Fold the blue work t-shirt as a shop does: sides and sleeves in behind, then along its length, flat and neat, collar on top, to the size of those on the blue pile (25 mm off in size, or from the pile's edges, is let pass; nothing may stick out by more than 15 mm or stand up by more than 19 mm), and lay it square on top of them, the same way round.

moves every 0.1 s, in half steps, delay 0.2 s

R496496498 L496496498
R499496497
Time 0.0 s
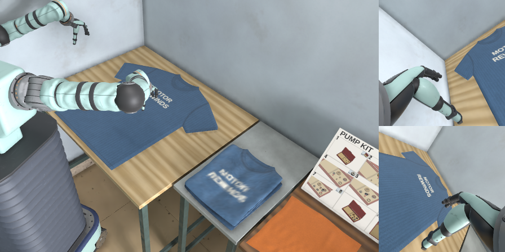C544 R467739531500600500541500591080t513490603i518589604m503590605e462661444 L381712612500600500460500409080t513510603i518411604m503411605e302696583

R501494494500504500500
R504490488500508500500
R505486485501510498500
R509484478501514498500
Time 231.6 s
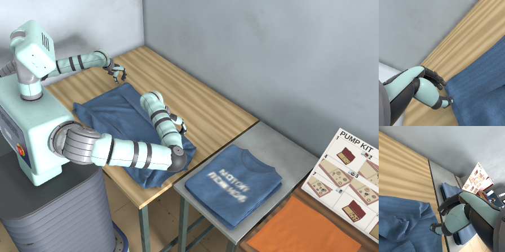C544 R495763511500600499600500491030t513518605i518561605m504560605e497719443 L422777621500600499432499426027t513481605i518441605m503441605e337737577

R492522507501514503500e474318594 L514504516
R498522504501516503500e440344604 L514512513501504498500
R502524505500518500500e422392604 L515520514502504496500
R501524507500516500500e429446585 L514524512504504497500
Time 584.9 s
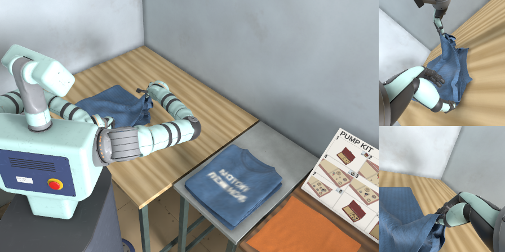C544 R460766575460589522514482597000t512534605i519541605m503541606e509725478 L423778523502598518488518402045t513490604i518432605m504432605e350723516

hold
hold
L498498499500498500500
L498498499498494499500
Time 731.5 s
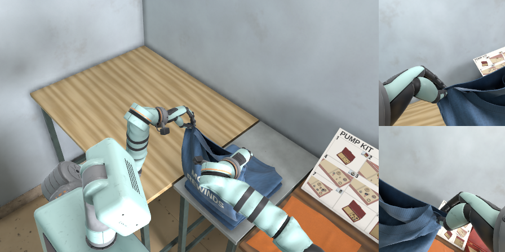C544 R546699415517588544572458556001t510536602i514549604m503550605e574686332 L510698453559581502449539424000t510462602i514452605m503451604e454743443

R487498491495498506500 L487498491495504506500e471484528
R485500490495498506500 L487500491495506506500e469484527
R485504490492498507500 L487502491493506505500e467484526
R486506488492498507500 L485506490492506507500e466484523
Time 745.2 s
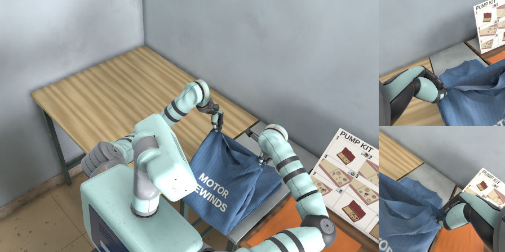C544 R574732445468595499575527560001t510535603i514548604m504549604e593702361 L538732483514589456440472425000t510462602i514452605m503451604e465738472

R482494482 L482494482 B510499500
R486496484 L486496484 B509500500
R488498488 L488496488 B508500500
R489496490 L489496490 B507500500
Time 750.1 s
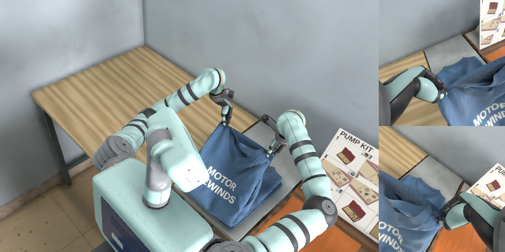C544 R581730453452587485568547557001t510535603i514548604m504549604e596698373 L545730491500581441444451433000t510462602i514452605m503451604e471723486

R500500500 L502502501
R502502501 L502502501
R504506502498500499500 L504504502501498503500
R505508503 L505508503
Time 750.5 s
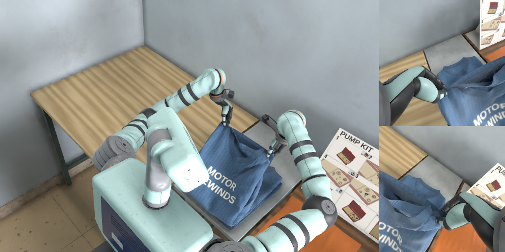C544 R582731453452587485568547557001t510535603i514548604m504549604e596698373 L546731491500581441444451433000t510462602i514452605m503451604e471723485

R507508504500502500500 L505510503502498501500
R509510504500502500500 L506510505502498501500
R509512504 L508512506501498503500
R508516506498502499500 L508514506501498503500
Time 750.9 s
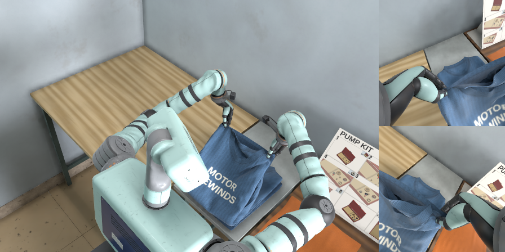C544 R583733455452586484568548556001t510535603i514548604m504549604e595700375 L547734492500581442446451431000t510462602i514452605m503451604e473724485

R508518506 L508516506502498501500
R510518507 L510518507504496502500t506480490
R510518507499500497500 L510518507503496504500
R510520507499502497500 L510518507
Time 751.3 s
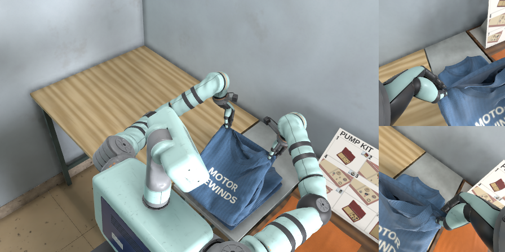C544 R585737456452586484569548554001t510535603i514548604m504549604e593701377 L549737494499582442448450431000t510462602i514452605m503451604e474726483

R510520507 L510520507503498504500i502517493e520512486
R510520507 L510520507
R510522507499502497500 L511520505503498504500m500506497
R510522507 L511522505503496504500t504480489m500506497
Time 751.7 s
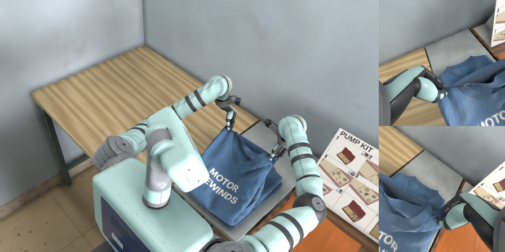C544 R588743459453587484569548553001t510535603i514547604m504549604e591704379 L552743497498582443451450429000t511462602i517453605m503452604e479728481

R508522506498502499500 L508522506504496502500
R509522504 L508520506504498502500
R506520505499500497500 L509520504503498504500
R507520504 L507520504503498504500
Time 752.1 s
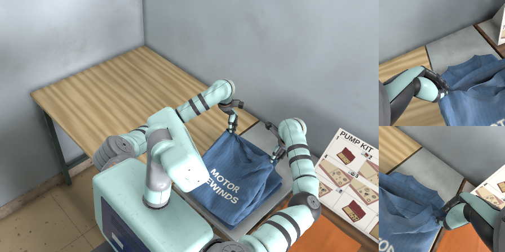C544 R591749461453587483571548552001t510535603i514547604m504549604e588706382 L554749499497583445454450427000t512461602i520455605m503452603e481729479

R507518504499502497500 L507518504504498502500
R505516503 L505516503504498502500
R505516503 L505514503503498504500
R504514502 L504512502
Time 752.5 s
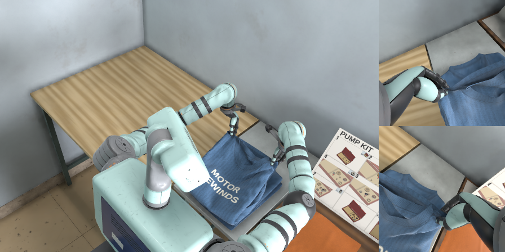C544 R592754463454587482572548551001t510535603i514547604m504549604e586708384 L556754501496584446456450425000t512461602i520455605m503452603e483730478

R504512500498500499500 L504512502502498501500
R503510499498502499500 L502510501502498501500
R500506500 L503506499502498501500
R501504498501500498500 L501504498
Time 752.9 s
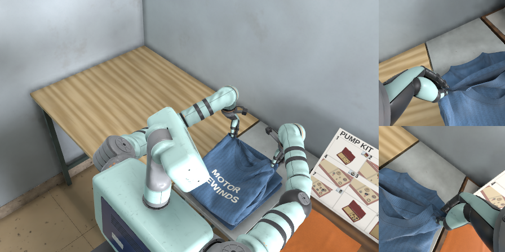C544 R594758464454587481572548550001t510535603i514547604m504549604e584709386 L557758502495585447458450424000t512461602i520455605m503452603e484730477

R501502498 L501502498502500501500
hold
hold
hold
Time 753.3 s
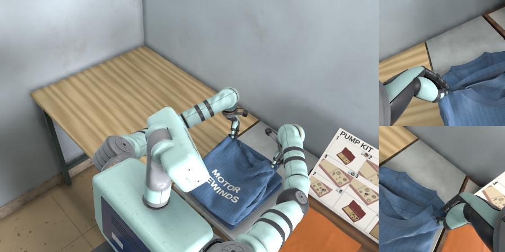C544 R594760465455587482572548550001t510535603i514547604m504549604e583709387 L558759502495585448458451424000t512461602i520455605m503452603e485730477

hold
hold
R498496495
hold
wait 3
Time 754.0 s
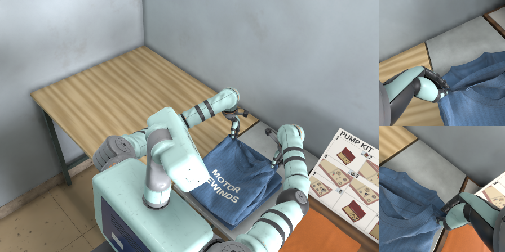C544 R594759465455587482572548550001t510535603i514547604m504549604e583709386 L558759502495585448458451424000t512461602i520455605m503452603e485730477

R498498495 L499498497
R498510495e492524507 L499510497e504508502
R499528497499500502500e496552509 L499528497499500502500e499522511
R499542497e503570508 L498540499e496534522
R501540498e509572504 L500538500e491536527
R499526497e510560503 L500524500e488522530
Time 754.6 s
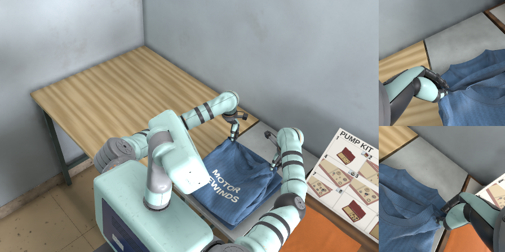C544 R594766464454587481572549550001t510535603i514547604m504549604e583720387 L558766502494585447459450424000t512461602i520455605m503452603e484735479

R495506496501500498500e503536504 L497504496501500498500e487498527
R496490494e496510505 Le493486514
hold
R496498494
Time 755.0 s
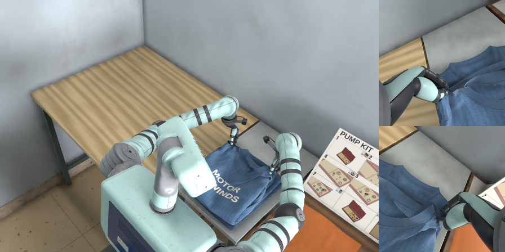C544 R594770465455587482572548550001t510535603i514547604m504549604e585729387 L558770503495585448459450424000t512461602i520455605m503452603e481738484

hold
hold
hold
hold
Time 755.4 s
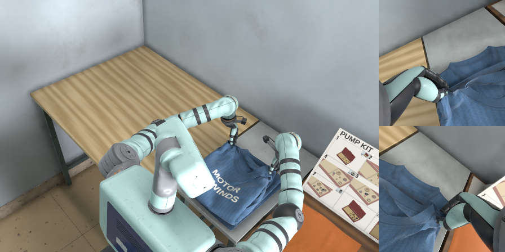C544 R594769464455587482572548550001t510535603i514547604m504549604e585729387 L558769502495585448459450424000t512461602i520455605m503452603e481736484

hold
hold
R499498497
R501498498501500498500 L500498500503498499500
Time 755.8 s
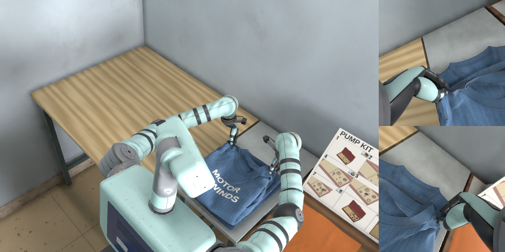C544 R594769464455587482572548550001t510535603i514547604m504549604e585729387 L558769502495585448459450424000t512461602i520455605m503452603e481736484

R503500499502502496500 L502498501506498501500
R503502499501502494500 L504500502506498501500
R503502499502502492500 L505502503509498500500
R505504503504502493500 L505506504511498501500
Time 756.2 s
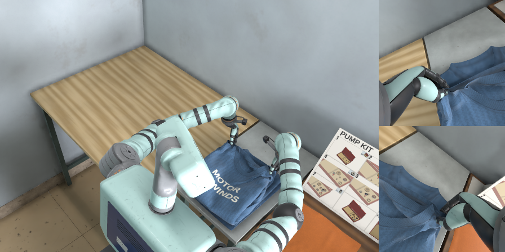C544 R595770465457589482574546549001t510535603i514547604m504549604e585729387 L559770503495587450460453422000t512461602i520455605m503452603e481736484

R505508503504500493500 L505508504511498501500
R505510503503500490500 L505510504511496501500
R507512504504502488500 L506512505513496502500
R506512505504502488500 L507512504513498502500
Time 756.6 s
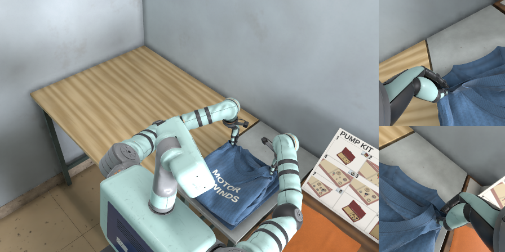C544 R596772466462591484577541550001t510535603i514547604m504549604e584729387 L560772505496590456461458418000t512461602i520455605m503452603e482737484

R505514504503502490500 L505512503511498501500
R503514504502502492500 L505514504511498501500
R503514504502500492500 L505512503511498501500
R504512502502500492500 L502510501508498502500
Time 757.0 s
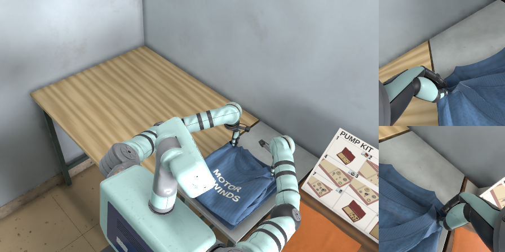C544 R598776468469594486580534549001t510535603i514547604m504549604e583731387 L561776507495593464463465414000t512461602i520455605m503452603e483738483

R501508498 L501508498
R501504498 L501504498504500500500
hold
L500496500500500500500m501506498
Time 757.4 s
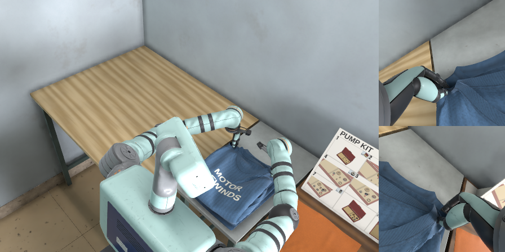C544 R599779469473595487582530549001t510535603i514548605m504549604e582732388 L562779508495595469465469412000t511461602i520455604m503452603e484739482

hold
L499498497
hold
R497498496501500498500
hold
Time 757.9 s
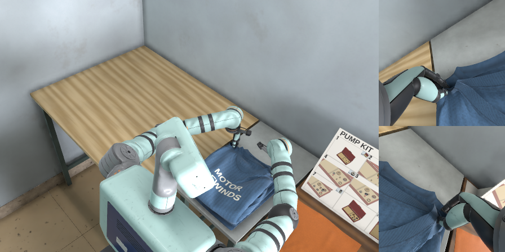C544 R599779469473595487582530549001t510535603i514548605m504549604e582731388 L562779508495595469465469412000t512461602i520455604m504452604e484739482

R499498497
hold
hold
R503498499504500497500t505515493i503488495m500495498 L501498503505502498500t503487494i497509496m500504499
R506500501505498494500t504502499i503496499m500499500 L504498506512506495500t502500500i498502499m500501500
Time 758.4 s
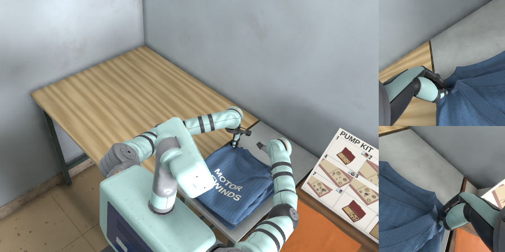C544 R599779469473596487582529549001t510535603i514548605m504549604e582732388 L562779508495595469465469412000t512461602i520455604m504452604e484739482

R506500501507496490500t503490502i503506501m500505501 L505498504512508493500t501514502i498491501m500494501
R504498500508496488500t502492502i501504501m500502501 L504496502512510495500t501511502i499495501m500498501
R504496502508496488500t501486501i501511500m500508500 L504496502512510495500t502516502i498489501m500492501
R504494502508494488500t501493501i501503500m500501500 L504496502512510495500t501506501i499496500m500498500
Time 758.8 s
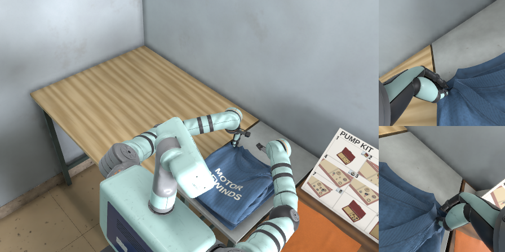C544 R600779470479597491582523552007t512531604i517549605m504552605e583733386 L563779509497597477459477412003t512467603i519452605m504450605e482740482

R504494502508494488500t501489500i500506500m500506500 L504494502512510493500t500507500i499493500m500493500
R505494504508496488500t501494500i500501500m500501500 L505492503512510493500t500501500i500499500m500499500
R505492504507496490500t500493499i500505500m500505500 L507490504512510493500t500506500i500494500m500494500
R505490504509494491500t500498500 L509490504511510492500
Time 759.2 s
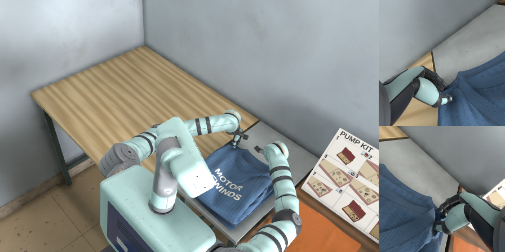C544 R602779471488599496582512556024t513520605i518556605m504556606e585734384 L564779511500599486452488413020t513477605i517444605m504444605e479741483

R505486503510494489500t500501500 L508486502511510492500
R504480502508496488500t500502500 L504480500512508493500m500498500
R497476496508496488500m500501500 L498476495511508492500
R492478494507494490500 L494478490510510494500
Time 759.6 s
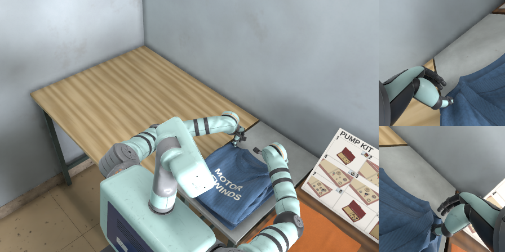C544 R603777473495600501580503560031t513516605i518560605m504560606e586735383 L566777512504600493445497416029t513481605i518440605m504440605e478741483

R495486493505496494500 L495486493506506496500
hold
R499498497
hold
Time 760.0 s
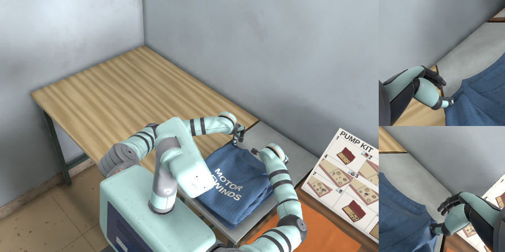C544 R603774473503600506578494562030t513517604i518561605m504561606e588736380 L566773512508600500441505420030t513482605i518440605m504439605e474742484

hold
hold
R497494496499500502500 L497494496
R498490495 L497490496498500499500
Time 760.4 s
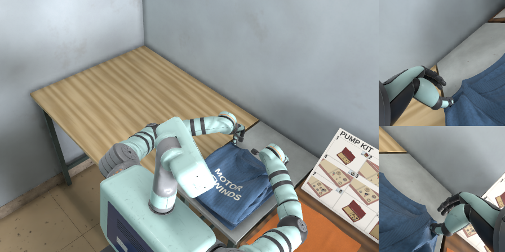C544 R603774473502600507578494562030t513517604i518561605m504561606e588736380 L566773512509600500441505420030t513482605i518440605m504439605e474742484

R498486495499500502500 L497486496496500500500
R498482495500500504500 L497482496495500502500
R499476493498500508500 L495476497495502502500
R498474490496498507500 L491472496493502501500
